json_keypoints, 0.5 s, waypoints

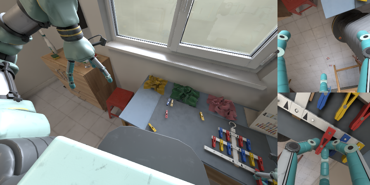R 235 -575 40, 1 8 -100, -22 -97 -8, 11, tips 0 -17 146, 8 8 144, -8 8 143. L 339 298 419, 0 0 -100, 0 -100 0, 142, tips 0 82 147, 71 -41 147, -71 -41 147. Base. Camera 98 20 675, 62 18 -76, 28 -96 0
{"right": {"points": [233.5, -584.9, 159.6, 238.5, -560.1, 41.3, 231.9, -590.1, 38.7], "thumb": [0.0, -17.5, 146.2], "index": [7.7, 8.1, 143.5], "middle": [-8.4, 8.1, 143.3]}, "left": {"points": [339.6, 298.1, 539.3, 339.5, 217.0, 419.3, 339.5, 379.1, 419.2], "thumb": [0.0, 82.0, 146.6], "index": [71.1, -41.0, 146.5], "middle": [-71.1, -41.0, 146.5]}, "base": [0.0, 0.0, 0.000]}

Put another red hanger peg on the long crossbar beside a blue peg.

{"right": {"points": [233.4, -583.4, 147.6, 237.3, -563.9, 28.9, 233.0, -583.3, 27.2], "thumb": [0.0, -8.9, 142.3], "index": [6.0, 2.7, 140.6], "middle": [-6.2, 3.7, 141.5]}, "left": {"points": [339.3, 299.1, 539.1, 339.3, 217.9, 419.2, 339.3, 380.0, 419.0]}, "base": [0.0, -0.1, 0.000]}
